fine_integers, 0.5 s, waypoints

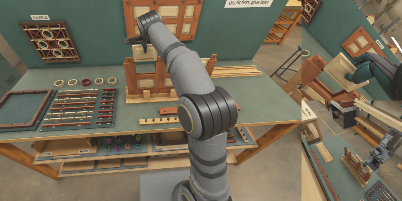R 615 126 1179, 24 -1 -97, 97 0 24, 11, tips 13 28 104, 20 52 105, 5 52 104. Base. Head -5 48. Camera 18 152 1493, 67 -6 -74, -9 -100 0
61539,12617,117919,20886,20829,2493,1105,1263,2801,10411,2003,5174,10458,545,5158,10434,0,0,0,-864,8393

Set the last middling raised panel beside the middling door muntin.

61558,12810,116945,20869,20830,2405,0,1448,4050,9981,1918,4646,10301,510,4595,10190,-7,16,0,-885,8392
